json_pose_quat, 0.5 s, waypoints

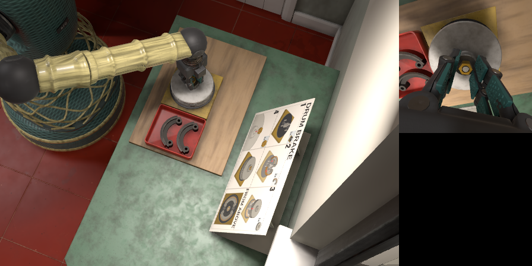R 697 38 123, 0 0 -100, 33 94 1, 27. Camera 1115 -612 1766, -17 29 -94, 85 53 1
{"arm": {"position": [0.697, 0.038, 0.123], "rotation": [0.000, 0.167, 0.986, 0.002], "gripper": 0.027}}

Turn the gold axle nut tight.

{"arm": {"position": [0.697, 0.037, 0.123], "rotation": [0.000, -0.357, 0.934, 0.003]}}
